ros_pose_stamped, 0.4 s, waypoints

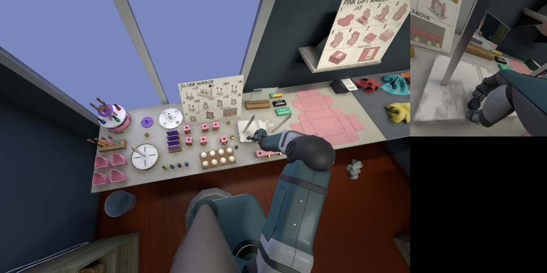R 346 524 50, -10 9 -99, 66 75 0, 29, tips 15 25 124, 24 70 125, 6 70 125. Base. Head 80 67. Camera -50 231 913, 7 38 -92, 99 -17 0
pose: {position: {x: 0.3464, y: 0.5237, z: 0.0499}, orientation: {x: -0.350, y: -0.934, z: -0.025, w: 0.064}}
gripper: {position: 0.0293}
thumb: {thumb_x: 0.0151, thumb_y: 0.0254, thumb_z: 0.1243}
index: {index_x: 0.0244, index_y: 0.0697, index_z: 0.1253}
middle: {middle_x: 0.0065, middle_y: 0.0696, middle_z: 0.1254}
base: {forward: 0.0000, left: 0.0000, turn_left: 0.000}
head: {pan: 1.398, tilt: 1.169}

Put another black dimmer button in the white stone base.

pose: {position: {x: 0.3465, y: 0.5240, z: 0.0518}, orientation: {x: -0.351, y: -0.934, z: -0.025, w: 0.064}}
gripper: {position: 0.0387}
thumb: {thumb_x: 0.0151, thumb_y: 0.0198, thumb_z: 0.1243}
index: {index_x: 0.0243, index_y: 0.0736, index_z: 0.1253}
middle: {middle_x: 0.0065, middle_y: 0.0736, middle_z: 0.1255}
head: {pan: 1.397, tilt: 1.169}
